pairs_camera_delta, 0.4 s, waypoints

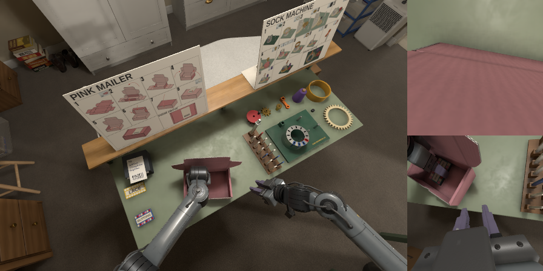R 221 216 784, -43 6 90, 70 -60 38, 30. L -18 230 904, 0 38 93, 100 -5 2, 64. Base. Head 0 68. Camera 943, 0 -37 -93

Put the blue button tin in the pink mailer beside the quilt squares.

R: position x=+0 y=+0 z=+0 | L: position x=+0 y=-3 z=-11 rotation rx=+0.1 ry=+0.1 rz=-0.1 grip=+12 | base forward=+0 left=+0 turn_left=+0.0 | head pan=+0.1 tilt=+0.0
